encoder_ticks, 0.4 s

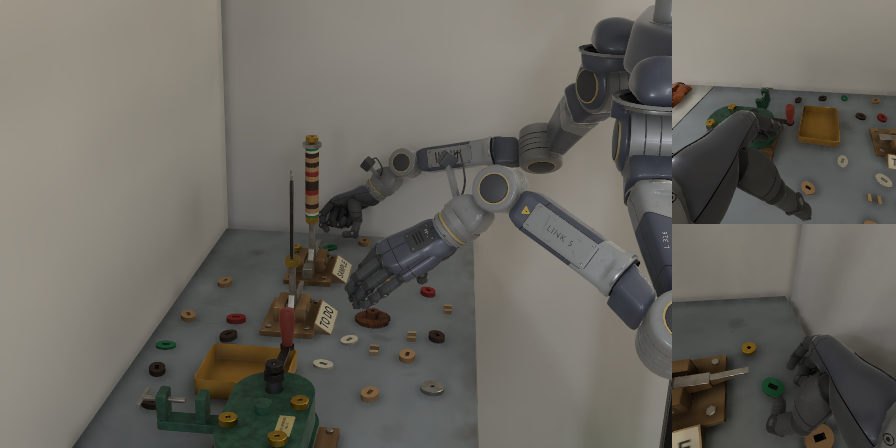R joints 61 53 -75 48 72 -32 17, 625 -443 27, 27 42 -87, 84 -54 0, 25, tips 16 19 107, 16 74 108, 6 44 74, -10 41 66, -21 39 60. L joints 87 51 -86 126 38 -72 69, 453 248 220, 25 -43 -87, -87 -50 0, 96, tips 15 12 123, 21 -106 124, 4 -106 125, -13 -107 122, -28 -104 102. Torso joints 608. Base. Camera 369 1529 782, 12 -93 -34, -99 -13 1
2747,2648,1198,2598,2864,1684,2244,25,16,19,107,16,74,108,6,44,74,-10,41,66,-21,39,60,3042,2633,1066,3483,2486,1228,2838,96,15,12,123,21,-106,124,4,-106,125,-13,-107,122,-28,-104,102,608,0,0,2048

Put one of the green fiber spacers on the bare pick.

2726,2637,1204,2573,2861,1707,2246,25,16,19,107,16,75,108,6,44,74,-10,41,65,-21,39,60,3042,2633,1066,3483,2486,1228,2838,96,15,12,123,21,-106,124,4,-106,125,-13,-107,122,-28,-104,102,608,0,0,2048
